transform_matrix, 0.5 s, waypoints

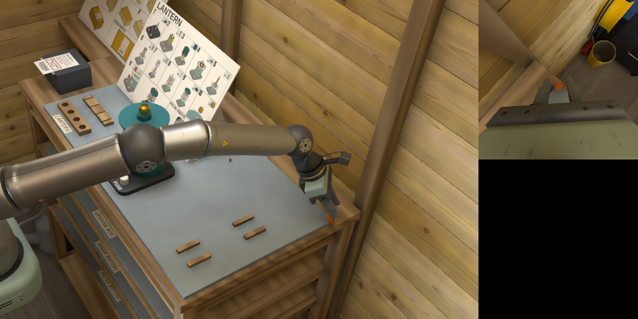R 794 -328 58, 38 -39 -84, -71 -71 0, 33. Camera -62 -975 1100, 48 58 -66, 81 -58 8
matrix: 0.592 -0.708 0.384 0.794 -0.594 -0.706 -0.386 -0.328 0.544 0.001 -0.839 0.058; gripper: 0.033

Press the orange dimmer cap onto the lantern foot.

matrix: 0.592 -0.704 0.393 0.793 -0.588 -0.710 -0.386 -0.327 0.551 -0.003 -0.834 0.030
